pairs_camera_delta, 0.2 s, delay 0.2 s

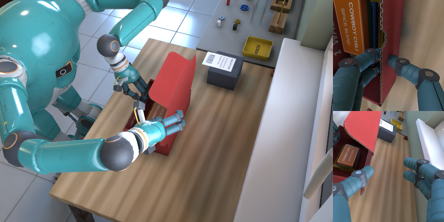R 4 21 930, 46 -29 84, 85 -11 -51, 46, tips 0 -32 146, 12 31 147, -12 31 147. L -90 -44 1242, 40 69 61, -85 2 53, 0, tips 0 6 143, 12 -7 146, -12 -6 147. Base. Camera 1000, 0 -63 -78

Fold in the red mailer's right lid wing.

R: position x=+45 y=+48 z=+34 rotation rx=+6.7 ry=-7.9 rz=+20.3 grip=+1 thumb thumb_x=+0 thumb_y=+0 thumb_z=+0 index index_x=+0 index_y=+0 index_z=+0 middle middle_x=+0 middle_y=+0 middle_z=+0 | L: position x=+0 y=+3 z=+5 rotation rx=+0.2 ry=-0.1 rz=+0.2 thumb thumb_x=+0 thumb_y=-23 thumb_z=-13 index index_x=+0 index_y=+26 index_z=-15 middle middle_x=+0 middle_y=+28 middle_z=-17 | base forward=+0 left=+0 turn_left=+0.0
